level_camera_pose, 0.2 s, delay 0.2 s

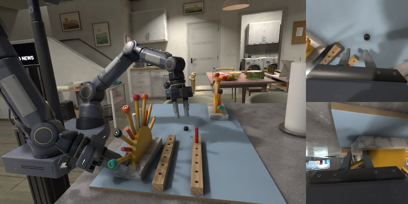R -107 307 486, 84 54 7, -8 -1 100, 30. L 108 267 783, 7 96 -26, 90 5 43, 38. Base. Camera 361, -2 25 97, 100 7 0
R473577372584554507492499600030 L527567446507596474590505543038 B500500500

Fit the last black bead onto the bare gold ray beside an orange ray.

R473580371582557506492500600031 L532578452509598485586500551038
